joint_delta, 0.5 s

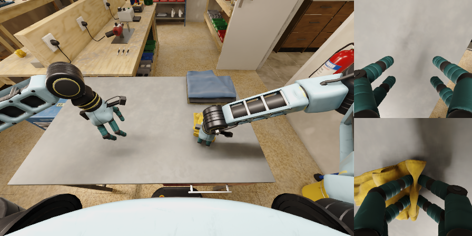R joints 106 37 -127 128 -111 66 113, 383 -133 142, 22 -7 -97, -93 29 -23, 3, tips 18 -6 129, 19 13 129, -19 10 128, -19 -10 128. L joints 70 75 -64 133 95 -92 77, 357 229 266, 0 -14 -99, -94 -34 5, 58, tips 19 37 131, 19 -37 131, -19 -37 131, -19 38 131. Torso joints 693. Base. Head 0 55. Camera 125 1 662, 57 0 -82, 0 -100 0

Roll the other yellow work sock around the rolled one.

R501527525463628487372497t500523485i500464476m500467477r500532478 L500501500501500500500499t500501499i500499500m500499499r500500500 B500500500
